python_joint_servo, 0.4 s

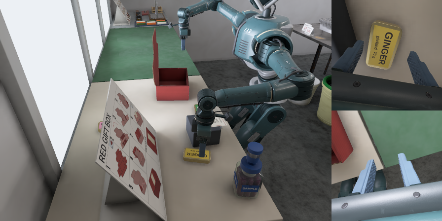R joints 120 54 -116 108 -74 84 -135, 434 -256 182, 0 0 -100, 6 -100 0, 40. L joints 94 92 -102 90 -90 82 -8, 353 569 67, 0 -1 -100, 11 99 -1, 78. Torso joints 408. Base. Camera 437 1251 678, 7 -83 -55, -100 -7 -2
right.servo_j([2.098, 0.948, -2.016, 1.883, -1.284, 1.474, -2.349])
right.gripper.move(0.040)
left.servo_j([1.635, 1.611, -1.780, 1.575, -1.567, 1.424, -0.145])
left.gripper.move(0.078)
torso.move(0.408)
base.move(0.000, 0.000, 0.000)

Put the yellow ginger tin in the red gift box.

left.servo_j([1.553, 1.578, -1.834, 1.561, -1.561, 1.289, -0.129])
